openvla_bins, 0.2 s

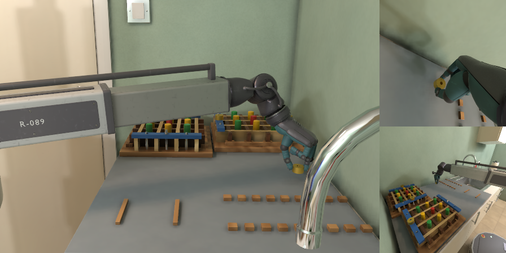R 287 103 945, -1 96 29, 96 8 -26, 6, tips 14 28 122, 16 66 123, 7 33 77, -8 29 70, -16 29 60. Base. Camera 1338, 1 -96 -29

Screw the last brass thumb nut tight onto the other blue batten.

112 98 128 128 128 128 0 128 128 128 128 128 128 128 128 126 128 127 126 128 128 128 128 128 128
